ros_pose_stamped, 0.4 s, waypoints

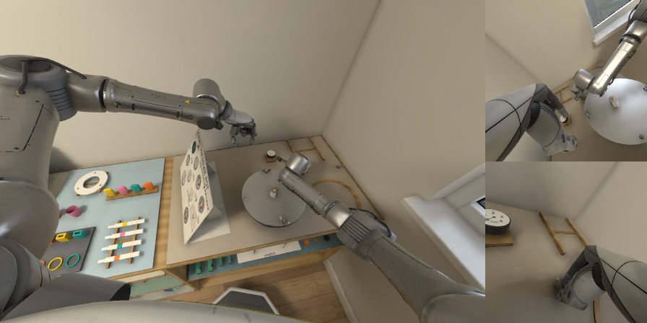R 738 -191 859, 0 0 -100, 82 -57 0, 4, tips 16 36 134, 17 65 136, 6 47 78, -11 43 69. L 635 80 1154, 0 0 -100, -48 87 0, 24, tips 14 -23 135, 17 -79 136, 7 -47 80, -11 -44 71. Base. Camera 134 12 1628, 65 9 -76, 14 -99 0
right_pose: {position: {x: 0.7378, y: -0.1909, z: 0.8590}, orientation: {x: 0.886, y: 0.463, z: 0.002, w: 0.000}}
right_gripper: {position: 0.0042}
right_thumb: {thumb_x: 0.0161, thumb_y: 0.0357, thumb_z: 0.1343}
right_index: {index_x: 0.0167, index_y: 0.0648, index_z: 0.1365}
right_middle: {middle_x: 0.0064, middle_y: 0.0474, middle_z: 0.0777}
right_ring: {ring_x: -0.0109, ring_y: 0.0434, ring_z: 0.0691}
left_pose: {position: {x: 0.6346, y: 0.0798, z: 1.1543}, orientation: {x: -0.250, y: 0.968, z: -0.002, w: 0.002}}
left_gripper: {position: 0.0240}
left_thumb: {thumb_x: 0.0139, thumb_y: -0.0227, thumb_z: 0.1345}
left_index: {index_x: 0.0166, index_y: -0.0785, index_z: 0.1356}
left_middle: {middle_x: 0.0068, middle_y: -0.0472, middle_z: 0.0798}
left_ring: {ring_x: -0.0107, ring_y: -0.0437, ring_z: 0.0714}
base: {forward: 0.0000, left: 0.0000, turn_left: 0.000}

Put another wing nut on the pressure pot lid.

right_pose: {position: {x: 0.7307, y: -0.1838, z: 0.8935}, orientation: {x: 0.883, y: 0.469, z: 0.000, w: -0.001}}
right_gripper: {position: 0.0000}
right_thumb: {thumb_x: 0.0161, thumb_y: 0.0433, thumb_z: 0.1322}
right_index: {index_x: 0.0180, index_y: 0.0548, index_z: 0.1334}
right_middle: {middle_x: 0.0065, middle_y: 0.0474, middle_z: 0.0737}
right_ring: {ring_x: -0.0109, ring_y: 0.0439, ring_z: 0.0644}
left_pose: {position: {x: 0.6348, y: 0.0801, z: 1.1544}, orientation: {x: -0.250, y: 0.968, z: -0.002, w: 0.002}}
left_gripper: {position: 0.0234}
left_thumb: {thumb_x: 0.0138, thumb_y: -0.0228, thumb_z: 0.1345}
left_index: {index_x: 0.0165, index_y: -0.0784, index_z: 0.1356}
left_middle: {middle_x: 0.0067, middle_y: -0.0474, middle_z: 0.0799}
left_ring: {ring_x: -0.0106, ring_y: -0.0437, ring_z: 0.0715}
base: {forward: -0.0001, left: 0.0001, turn_left: 0.000}
